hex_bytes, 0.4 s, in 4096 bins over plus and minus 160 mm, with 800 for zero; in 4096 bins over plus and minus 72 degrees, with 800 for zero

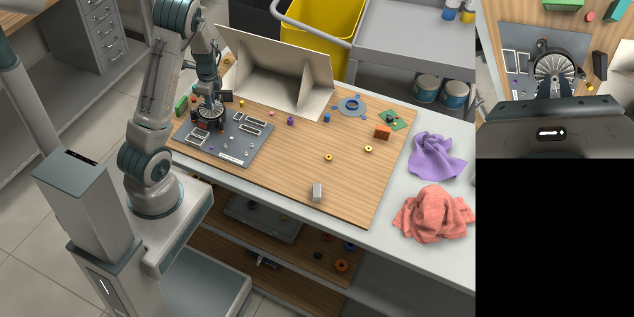R -130 1076 1150, 0 100 0, 29 0 96, 16. Base. Camera 1180, -3 77 64, 100 3 0

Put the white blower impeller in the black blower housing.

80480394D800800800EC1800800800
